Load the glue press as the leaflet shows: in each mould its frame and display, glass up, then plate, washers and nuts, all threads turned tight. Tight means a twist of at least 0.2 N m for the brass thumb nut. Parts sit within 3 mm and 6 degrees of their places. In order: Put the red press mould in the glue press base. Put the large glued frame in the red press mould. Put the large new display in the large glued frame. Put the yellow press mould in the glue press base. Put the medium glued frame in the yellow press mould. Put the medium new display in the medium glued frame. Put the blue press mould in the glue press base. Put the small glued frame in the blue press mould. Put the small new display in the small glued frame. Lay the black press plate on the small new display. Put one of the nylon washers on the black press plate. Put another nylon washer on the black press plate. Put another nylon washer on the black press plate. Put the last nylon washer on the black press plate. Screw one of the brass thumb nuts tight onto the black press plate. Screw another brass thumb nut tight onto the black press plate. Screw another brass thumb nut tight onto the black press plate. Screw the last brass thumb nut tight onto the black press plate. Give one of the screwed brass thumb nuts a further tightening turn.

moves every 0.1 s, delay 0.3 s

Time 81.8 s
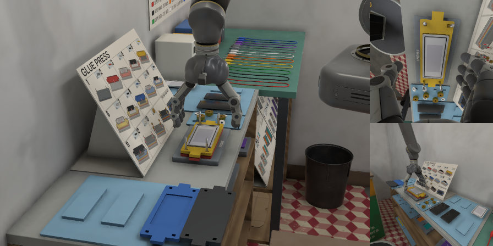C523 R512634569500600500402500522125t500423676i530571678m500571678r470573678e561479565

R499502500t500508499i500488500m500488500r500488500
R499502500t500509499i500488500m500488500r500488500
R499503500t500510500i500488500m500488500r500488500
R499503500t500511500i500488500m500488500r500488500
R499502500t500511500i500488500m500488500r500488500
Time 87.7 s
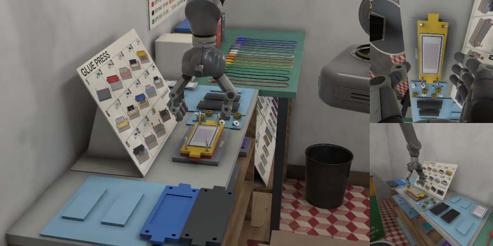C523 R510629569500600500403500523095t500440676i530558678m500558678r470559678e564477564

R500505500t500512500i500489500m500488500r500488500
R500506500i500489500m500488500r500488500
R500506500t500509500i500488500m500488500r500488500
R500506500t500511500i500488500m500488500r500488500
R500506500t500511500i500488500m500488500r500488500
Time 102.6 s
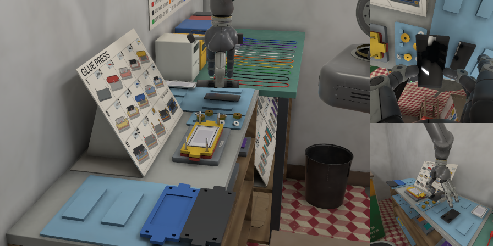C523 R524629629499600498503502600051t500461661i530607670m500535660r470601674e567484585

R489500453500468499500
R489500454499468499500
R489500453499469500500
R489501452500469500500
R488504450500469500500
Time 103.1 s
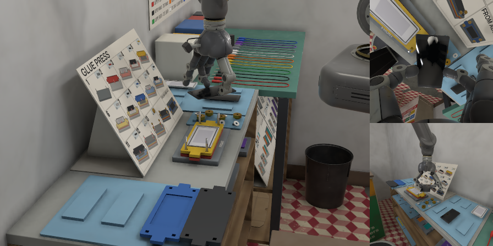C523 R518626602500600499444501583051t500461661i530604672m500535660r470600674e568478574

R488510451500470500500
R491521462500474499500
R495530475500480500500
R497529488499490500500
R499523497499497500500
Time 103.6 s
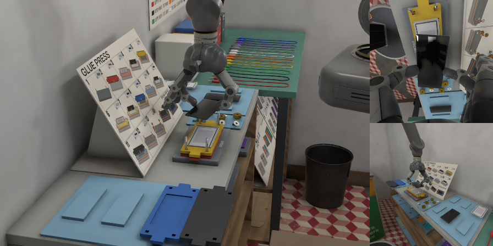C523 R511630575501600500407501536051t500461661i530604672m500535660r470600674e565477566

R500514500
R501507500
hold
R500500500
hold
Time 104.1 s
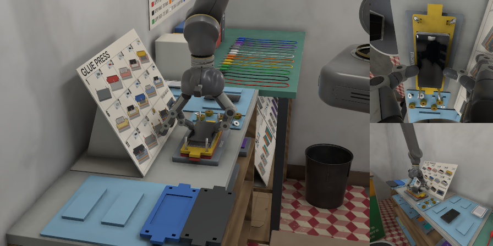C523 R510642570502600500403502523051t500461661i530604672m500535660r470600674e554485567

hold
R500502500500500499500
R500505500500500498500
R499505500
R499504500
R500503500
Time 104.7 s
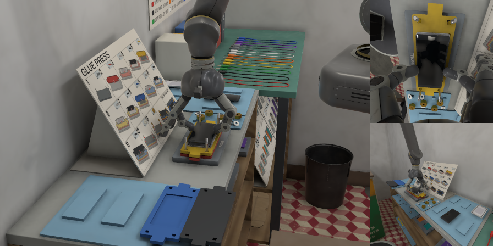C523 R510643570502600500403502523051t500461661i530604672m500535660r470600674e553486567

R501503500
hold
R500502500
hold
hold
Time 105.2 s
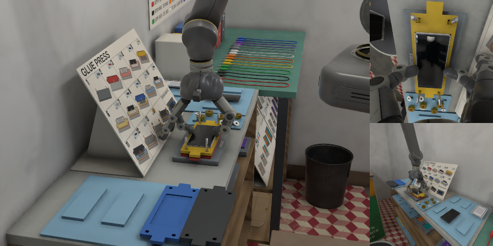C523 R510645570503600499403503523051t500461661i530604672m500536661r470600674e551487568

R500501500t500502499m500497499
Rt500501500m500499500
R500500500t500499502m500502503
R500498500t500497505m500503505
R501492500t500496505m500504506e507495502
R501485500
R503476500500500501500i500507496m500502503r500508495
R505471499500500502500t500500501i500513491r500516490
R506473498500500502500t500501500m500500501r500516490
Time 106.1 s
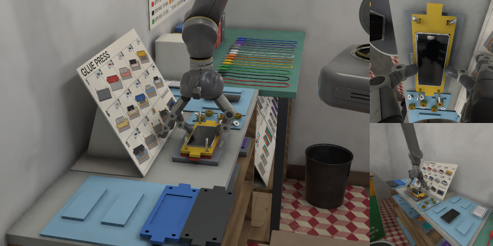C523 R510643570503600499403503523058t500458665i530604672m500539666r470600674e553486568

R505478499t500501499r500515489
R503488500500500500500i500506495r500510492
hold
Ri500505496r500504497
Ri500513489
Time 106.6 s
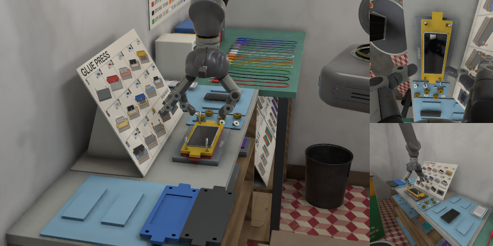C523 R512629570500600500403500523059t500458667i530613667m500540668r470619662e564477565

Ri500508494
Rt500493505i500501499m500506504r500496503
Rt500477512i500487509m500523511r500486510
Rt500464512i500478514m500539511r500477515
Rt500458505i500475513m500537506r500481511
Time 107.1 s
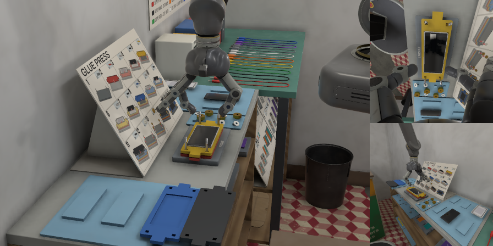C523 R512629570500600500403500523059t500458666i530621661m500540668r470623659e565476565

Ri500482509r500490505
Rm500510499
Rt500494499m500507499
Rt500497499r500504497
R500499498t500503499i500495500m500497499r500496498
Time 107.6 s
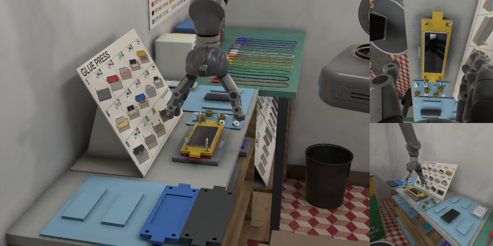C523 R512629570500600500403500523151t500411677i530593677m500585679r470592680e565476565

R498498488t500511500i500488500m500488500r500489498
R496498474t500511500i500489500
R494499458t500510499i500489499m500490499r500495497
R492501447500500499500t500508499i500489499m500490499r500492498
R491502441t500507500i500489500m500489500r500490500
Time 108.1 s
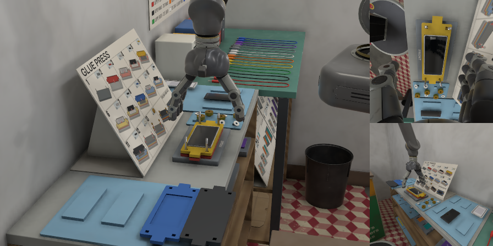C523 R512629566500600500403500523143t500415677i530582679m500581679r470580680e565476564

R490503438499501498500t500506500i500488500m500488500r500488500
R490503438499501498500t500507500i500487500m500488500r500488500
R490503438499500498500t500507500i500488500m500488500r500488500
R491502437t500508499i500495500m500489500r500488500
R491502438499500499500t500509499i500495500m500495500r500495500
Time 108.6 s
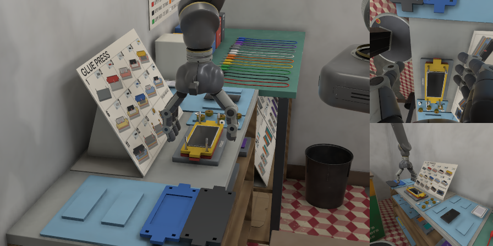C523 R507629535503600500403503524115t500427676i530564678m500565678r470567678e559477550

R490502438499500498500t500510500i500496500m500496500r500495500
R490503439t500510500i500496500r500497500
R491508442499500499500t500501500i500498500r500498500
R493512450t500506500i500494500m500495500r500494500e484520477
R495516469t500504500i500499500m500499500r500499500
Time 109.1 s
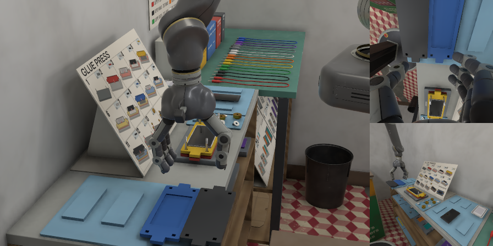C523 R501631500507600499403507524091t500438676i530554678m500553678r470554678e550483534

R498518487t500501500
R500511497t500503500m500502500
Rt500502500
R500500501
hold
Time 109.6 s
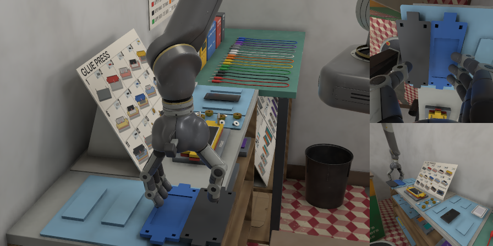C523 R498639481508600499403508524084t500443676i530551678m500551678r470551678e542493522

R500501501
R499505500
R499510500
R499512500
R499511500
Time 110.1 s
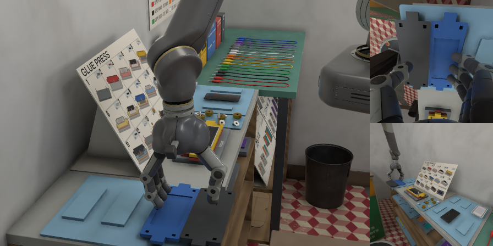C523 R498639481507600498403507524083t500445676i530552678m500552678r470552678e542493522

R496506501
R492501502
R490501503
R489501503
R490501503i500501500m500502500
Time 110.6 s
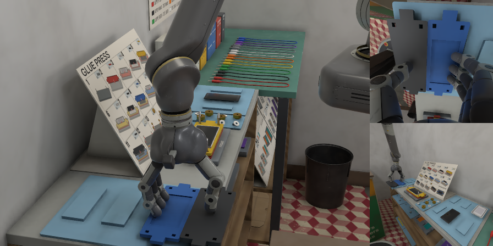C523 R497644481507600498403507524083t500445676i530551678m500551678r470551678e539497521

R490499503
R490492504500500502500r500503500
R489486504501501505500
R488488505502500507500r500501500
R487494505502499507500
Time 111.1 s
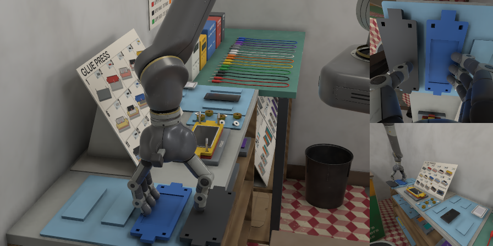C523 R491644483507600498403507524083t500445676i530551678m500551678r470551678e537499522

R491498503501500504500m500499500
R497500501
hold
hold
hold
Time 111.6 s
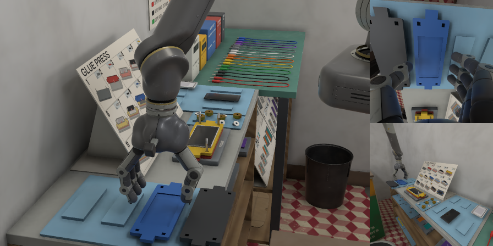C523 R485639485497600501403497524084t500445676i530552678m500552678r470553678e541495520

R499506500500500501500
R498511500
R499513500
R500510500
R503506499
R506502498
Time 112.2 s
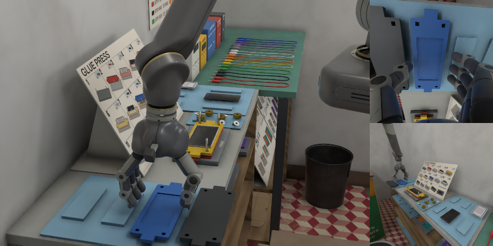C523 R485643485496600501403496524083t500445676i530552678m500552678r470553678e540496519

R509500498
R510499498
R506494499500500499500t500496500
R501489500500500498500
R496491501500500497500t500496500
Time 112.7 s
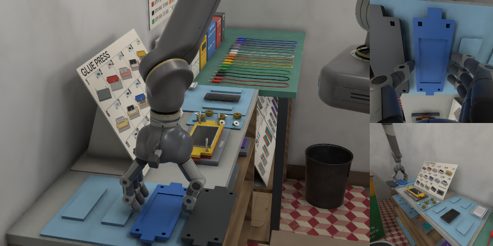C523 R487645484496600501403496525080t500449676i530552678m500552678r470553678e539497518

R493494501499500497500t500499500
R495498501
R498499501
hold
hold
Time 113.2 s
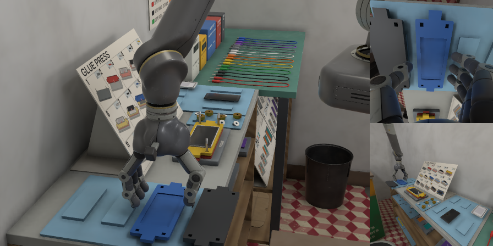C523 R486641484500600500403500525083t500445676i530552678m500552678r470553678e539496520

R499506499
R499512498501500501500
R499513498
R500510499500500501500
R500509501
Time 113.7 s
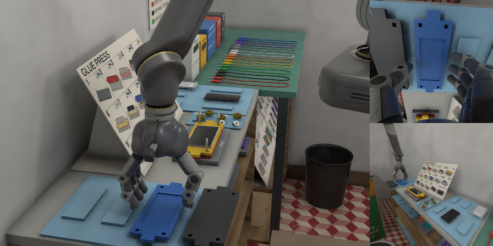C523 R486643484500600500403500525083t500445676i530552678m500552678r470553678e539497521

R501508501
R500505500
hold
Rt500501500
hold
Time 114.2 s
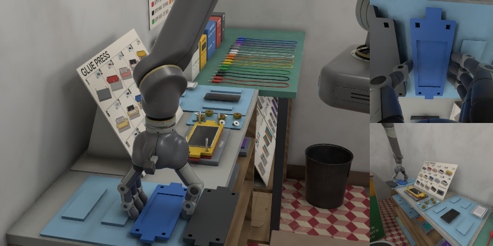C523 R486648484499600500403499525083t500445676i530552678m500552678r470553678e537501518

Rt500505500i500496500m500496500r500496500
Rt500512500i500488500m500488500r500488500
Ri500488500r500488500
Rt500507500i500499500m500488500r500488500
Rt500508500i500498500m500499500r500499500
Rt500516498i500494499m500496499r500496499
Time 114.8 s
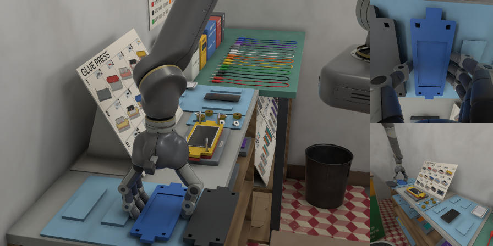C523 R486648484499600500403499524076t500447676i530547678m500547678r470547678e536501518

Rt500523497i500490499m500492499r500492499
hold
R500500501t500522497i500489499m500489499r500489499
R500493501
R500483502
R502470507
R505463516
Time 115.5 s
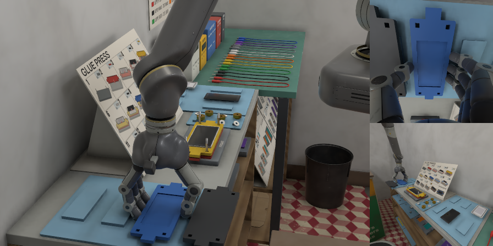C523 R486648484499600500403499525074t500449676i530546678m500547678r470547678e537501518

R509470531
R512481543
R513491549500500499500
R513497550
R513499550500499499500e508491530
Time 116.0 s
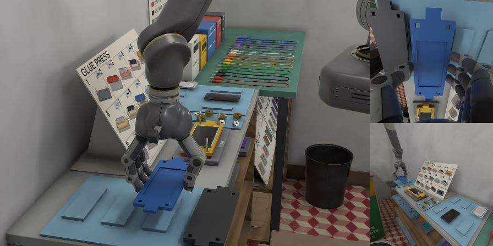C523 R488633492498600500403498525074t500449676i530546678m500546678r470547678e544490525

R514499551
R514499551
R514499550
R514499550
R514499551500500499500
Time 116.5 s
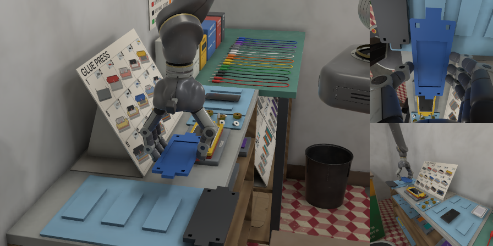C523 R495631520499600500403499523074t500449676i530546678m500546678r470547678e551482541

R514499551
R514499550501500499500
R513499547
R512501543
R509503532
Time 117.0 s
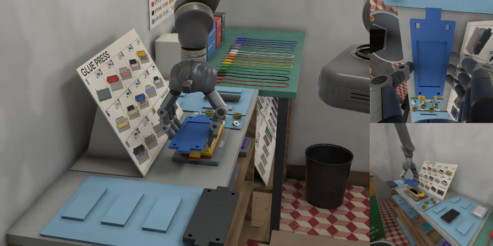C523 R503631548499600499403499523074t500449676i530546678m500546678r470547678e558479555

R505505520
R502504508
R500501502
hold
hold
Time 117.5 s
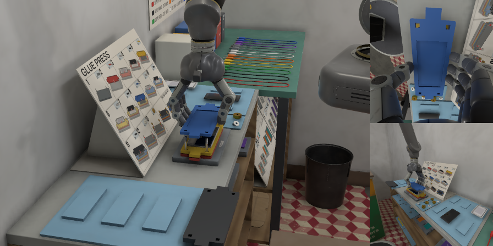C523 R509632568500600500403500523074t500449676i530546678m500546678r470547678e561479565

R500501499
R501503499500500501500
R501504500
R500505500
R500506500
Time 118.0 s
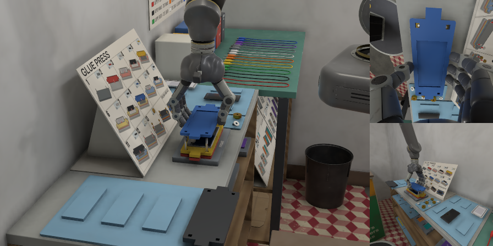C523 R509633568500600500403500523074t500449676i530546678m500546678r470547678e561479565

R500506500
R500506500
R500506500
R500506500
R500506500
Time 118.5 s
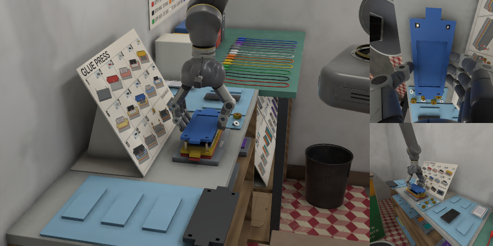C523 R509636568499600500403499523074t500449676i530546678m500546678r470547678e559481565

hold
R500501500
hold
hold
R500503500
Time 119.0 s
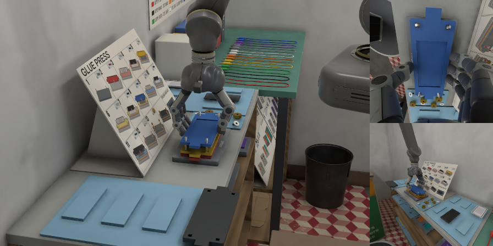C523 R509639568499600500403499523074t500449676i530546678m500546678r470547678e556482566

R500507500
R500508501
R501507501500500501500
R501504500
hold
hold
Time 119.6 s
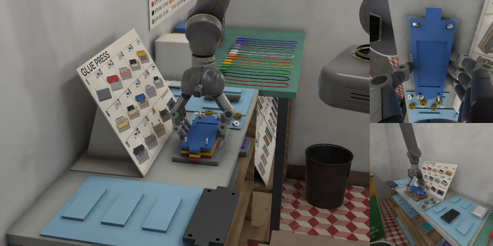C523 R509642569499600500403499523074t500449676i530546678m500546678r470547678e555484566

Rt500516498i500491499m500492499r500492499
R500499500t500506500i500497500m500497500r500497500
R500498500t500499500i500501500m500501500r500501500
R500496500t500498500i500502500m500502500r500502500
R501487500t500497500i500503500m500503500r500503500
R502477500500500499500t500496500i500504500m500504500r500504500
R505471499i500506500m500506500r500506500
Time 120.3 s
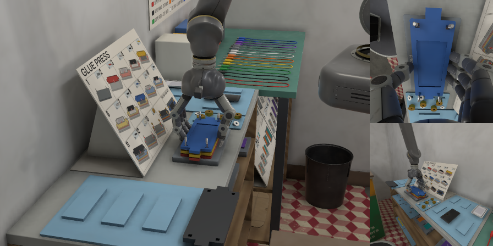C523 R509642569498600500403498523076t500448676i530547678m500547678r470547678e554484566

R508472498499500499500t500498500
R506483499
R501495500500500499500
hold
hold
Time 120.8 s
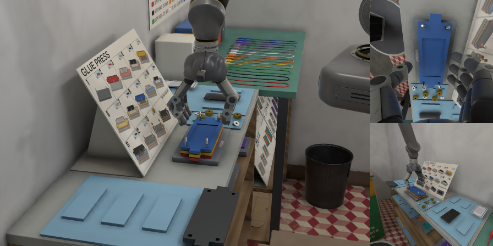C523 R511630568499600500403499523086t500444676i530553678m500553678r470553678e564477564

Ri500501500r500501500
Rt500494502i500510501m500506501r500511501
Rt500485503i500531499m500517502r500530499
Rt500470501i500550491m500526501r500550491
Rt500470499i500548486m500525500r500547486
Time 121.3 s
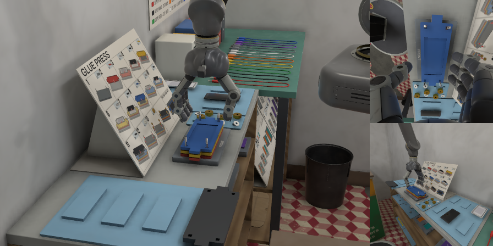C523 R512629568500600500403500523087t500444676i530554678m500554678r470554678e565476564

Rt500481498i500536483m500520498r500536483
Ri500522485r500522486
Rt500495498i500513490r500513490
hold
R501500502t500502499m500496500
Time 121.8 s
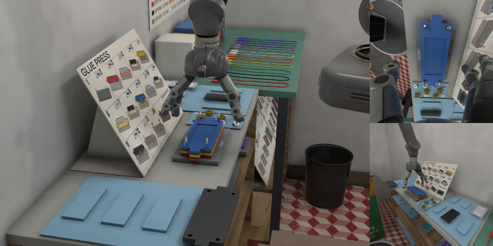C523 R512629568500600500403500523151t500412678i530612667m500586679r470612667e565476564

R502499510500501500500t500511500m500488500
R502498521500503500500t500511500
R503499531500511500500t500510499m500490499
R505501537500519499500t500508499m500490499
R506502541500526499500t500507500m500489500
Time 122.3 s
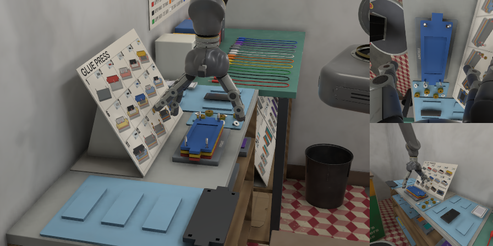C523 R512629570500600500403500524148t500413677i530625657m500585679r470624657e565476565

R506502545500531500500t500506500m500488500
R506502545500533500500t500507500m500488500
R506502543501532500500t500507500m500488500
R505502540501532499500t500508499m500488500e498507513
R504502538501532499500t500508499m500488500e497508513
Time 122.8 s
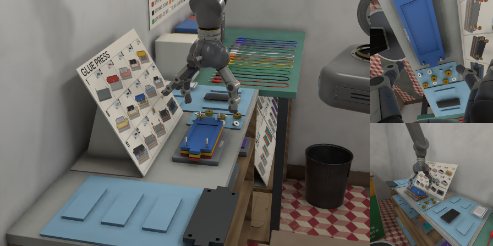C523 R515629591501600500420501560118t500426676i530625657m500567678r470624657e566478572

R505502537501532500500t500509499m500488496e495508510
R505502536501532500500t500509500m500488491
R505502536501532499500t500510500
R504502536501532499500t500510500m500495492
R504502535501532500500t500510500m500497494
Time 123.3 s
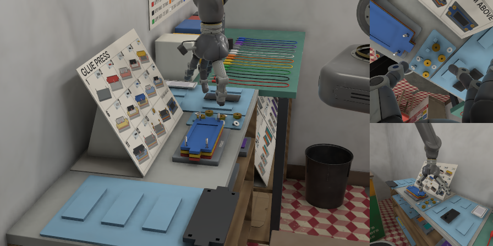C523 R518630614502600499472501596088t500437676i530625657m500548677r470624657e565482579

R504501535501532500500t500512492m500498495
R505502535502532499500t500512488
R504502535502532499500t500509493m500498499
R504502536501532500500t500501503i500497502m500495498r500496503
R505502537501532500500t500499500i500499500m500501500r500501500
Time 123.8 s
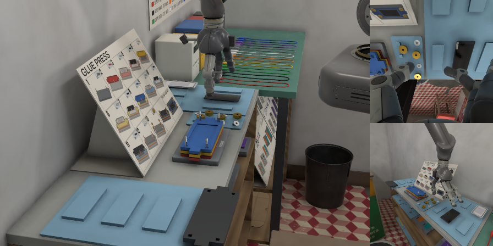C523 R520631634503600499535500594063t500451674i530625657m500537665r470625657e560488584

R505502538502531499500t500502495m500501500r500501499
R504502538502531499500t500502497i500500501m500498500r500500501
R504502539502532499500t500499498i500502499m500501501r500501499
R504503542502532499500t500500497
R500505544502532500500r500501499
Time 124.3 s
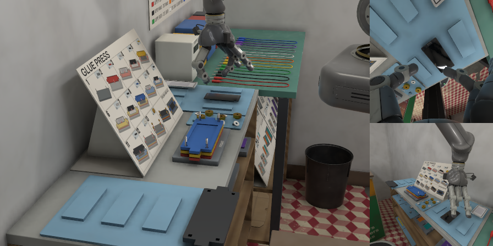C523 R523633654504600499584498555053t500460667i530623658m500536663r470624657e555497590

R494508543502531500500m500501500
R485512533502526499500
R478514519502519500500
R478514509502510500500
R484513504
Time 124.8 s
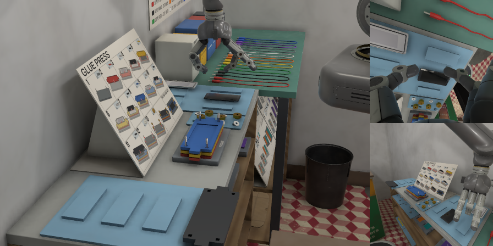C523 R523635678505600498600495494052t500461662i530625656m500537664r470625657e549514600

R492508502
hold
hold
hold
R500507499
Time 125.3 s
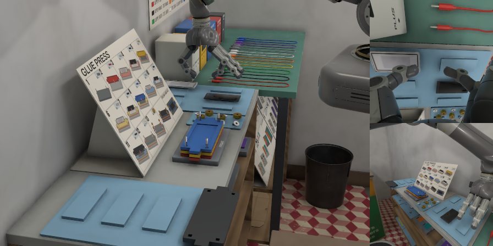C523 R514642684506600499597494476053t500461662i530625657m500537664r470625657e545528603

R500513498
R500515498499500501500
R500512499
R504507499
R506502498
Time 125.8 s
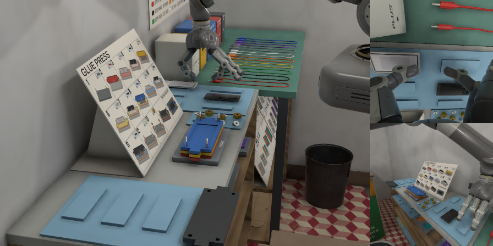C523 R514645683505600499597495476053t500461662i530625657m500537664r470625657e544529603

R508499498
R509499498
R509500498
R508500497
R508500498
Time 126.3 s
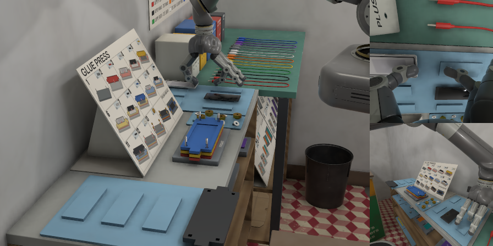C523 R516648682504600498597496476053t500461662i530625657m500537664r470625657e545529604

R508500498
R508500498
R509498498e505492501
R509491498500499500500
R508485498500497500500
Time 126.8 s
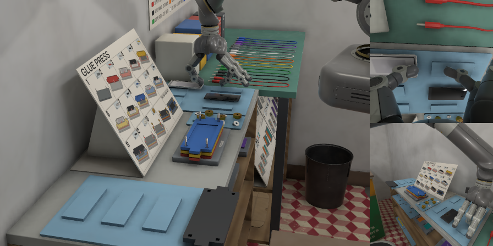C523 R521648681504600498597496476053t500461662i530625657m500537664r470625657e546526604

R506488499500489500500
R505494499499479500500
R506498499499473500500
R506498499499469500500
R506498499499467500500
